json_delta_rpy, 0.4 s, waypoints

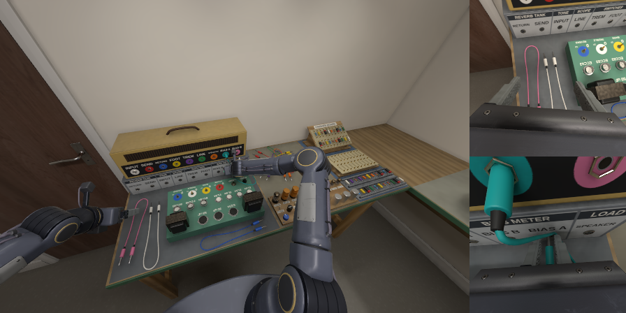R 684 -182 53, 69 1 -73, 1 -100 0, 22. L 449 288 204, 58 -15 -80, -23 -97 1, 95. Base. Head -16 41. Camera 53 -22 726, 72 -21 -66, -28 -96 0

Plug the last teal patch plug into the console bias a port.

{"right": {"position": {"x": -13.0, "y": -2.3, "z": -7.5}, "rotation": {"roll": 0.3, "pitch": 3.2, "yaw": -0.1}}, "left": {"position": {"x": 0.1, "y": -0.3, "z": -0.1}}, "base": {"forward": -0.1, "left": 0.0, "turn_left": 0.0}, "head": {"pan": 0.1, "tilt": 0.0}}
